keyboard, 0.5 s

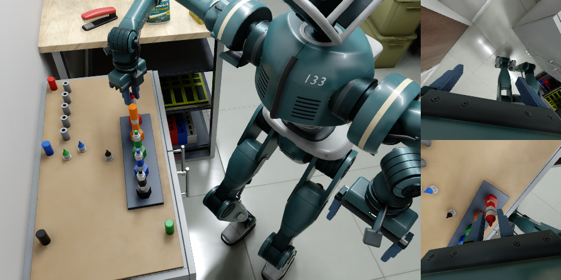R -205 804 827, 0 100 0, 53 0 85, 26. L 316 663 326, 0 100 0, -71 0 70, 110. Base. Camera 939, 3 77 64, 100 -4 0

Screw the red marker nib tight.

R> q61 x2
